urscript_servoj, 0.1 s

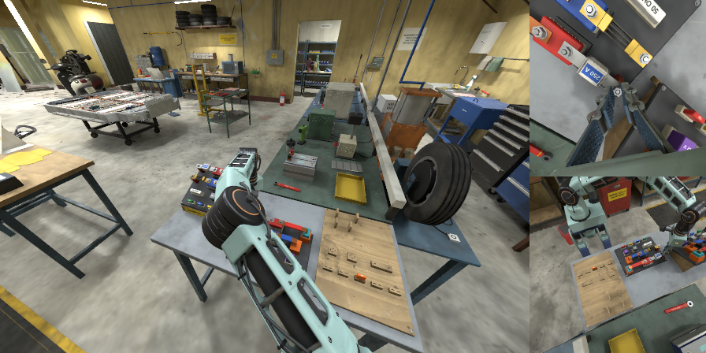R joints -68 68 -58 61 54 76 143, 504 436 85, 0 0 -100, -82 58 0, 15. Torso joints 399. Base. Camera 1 168 691, 75 30 -59, 37 -93 0
servoj([-1.1832, 1.1823, -1.0081, 1.0666, 0.9410, 1.3195, 2.4974])
rq_move(228)
set_torso([0.399])
set_base([0.000, 0.000, 0.0000])

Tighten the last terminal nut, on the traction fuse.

servoj([-1.1833, 1.1823, -1.0081, 1.0667, 0.9408, 1.3194, 2.4965])
rq_move(205)
set_base([0.000, 0.000, 0.0001])
